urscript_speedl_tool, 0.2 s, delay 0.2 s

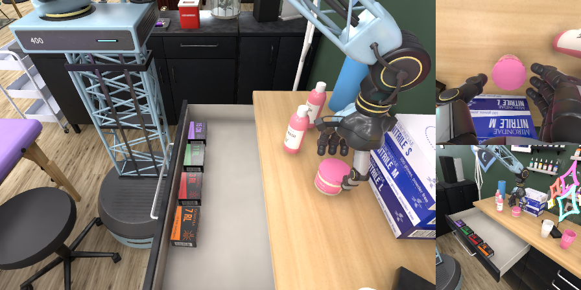R 303 482 393, 0 100 -1, 3 1 100, 89, tips 0 -56 176, 30 53 178, 0 57 178, -30 53 178. Camera 700, -1 72 70, 100 1 0

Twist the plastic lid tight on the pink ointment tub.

speedl(in_tool([0.000, 0.000, 0.000, 0.00, 0.00, 0.00]), a=5)
rq_move(113)
set_thumb([0.000, 0.009, 0.000])
set_index([0.000, -0.012, 0.000])
set_middle([0.000, 0.000, 0.000])
set_ring([0.000, -0.012, 0.000])
